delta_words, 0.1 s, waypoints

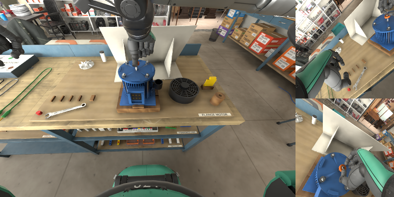R -38 203 332, -7 100 1, 12 0 99, 6, tips 18 32 106, 18 62 108, 6 43 75, -10 40 66, -21 39 60. L -339 137 222, 0 100 -1, -14 -1 -99, 11, tips 18 -29 107, 17 -66 108, 7 -43 74, -10 -41 66, -21 -39 59. Base. Head -2 43. Camera 411, 0 78 63, 100 0 0

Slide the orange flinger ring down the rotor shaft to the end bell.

R down 5 near 1 open 1t500500500i500500500m500500499r500500500l500500499 L away 1 tipaway 0t500501500i500500500m500500500r501500499l500500500 B500500500
